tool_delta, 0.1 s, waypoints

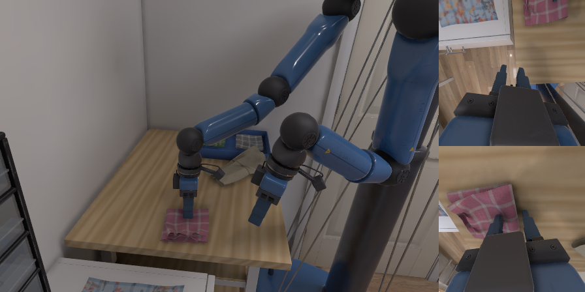R -58 564 702, 0 100 -5, -5 5 100, 44. L 116 432 529, -26 97 0, 33 8 94, 24. Base. Camera 583, 3 44 90, 100 -6 0

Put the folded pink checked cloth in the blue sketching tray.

R500500504500500500500 L500500500500500500500 B500500500
